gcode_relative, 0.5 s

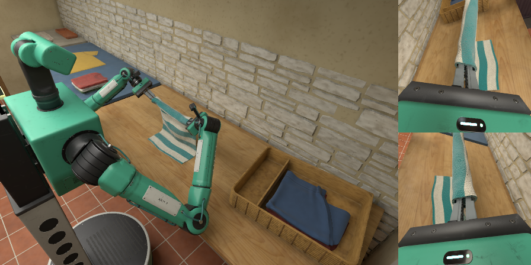R 568 -142 237, 23 83 -50, 90 0 43, 6. L 567 145 240, 24 -83 -51, -90 1 -43, 4. Base. Camera -72 -829 915, 56 55 -62, 72 -70 4

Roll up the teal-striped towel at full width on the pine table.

T1 G91 G1 X52.9 Y0.6 Z-53.5 A0.0 B0.0 C0.0 S6.9
T2 G91 G1 X52.3 Y0.5 Z-53.7 A0.0 B0.0 C0.0 S0.0
